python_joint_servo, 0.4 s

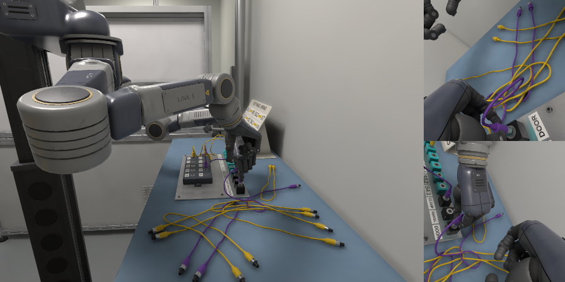R joints 89 74 -91 116 74 -59 2, 420 -289 176, 0 0 -100, 91 42 0, 10, tips 18 29 106, 18 65 108, 7 43 75, -10 40 66, -21 39 60. L joints -29 47 -5 51 39 -79 -72, 490 -170 70, 9 -6 -99, 21 98 -4, 0, tips 15 -36 124, 16 -59 125, 7 -45 63, -10 -42 56, -22 -41 51. Torso joints 670. Base. Camera 128 -837 405, 35 90 -26, 93 -36 -1
right.servo_j([1.561, 1.291, -1.594, 2.031, 1.291, -1.026, 0.033])
right.gripper.move(0.010)
right.move_thumb(0.018, 0.029, 0.106)
right.move_index(0.018, 0.065, 0.108)
right.move_middle(0.007, 0.043, 0.075)
right.move_ring(-0.010, 0.040, 0.066)
right.move_little(-0.021, 0.039, 0.060)
left.servo_j([-0.505, 0.828, -0.082, 0.883, 0.679, -1.386, -1.265])
left.gripper.move(0.000)
left.move_thumb(0.015, -0.036, 0.124)
left.move_index(0.016, -0.059, 0.125)
left.move_middle(0.007, -0.045, 0.063)
left.move_ring(-0.010, -0.042, 0.056)
left.move_little(-0.022, -0.041, 0.051)
torso.move(0.670)
base.move(0.000, 0.000, 0.000)

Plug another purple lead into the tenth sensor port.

right.servo_j([1.557, 1.291, -1.593, 2.023, 1.294, -1.026, 0.029])
right.move_middle(0.007, 0.044, 0.074)
left.servo_j([-0.505, 0.820, -0.081, 0.845, 0.681, -1.356, -1.291])
left.move_thumb(0.018, -0.060, 0.114)
left.move_index(0.020, -0.035, 0.115)
left.move_middle(0.007, -0.045, 0.062)
left.move_ring(-0.010, -0.043, 0.056)
left.move_little(-0.021, -0.041, 0.051)
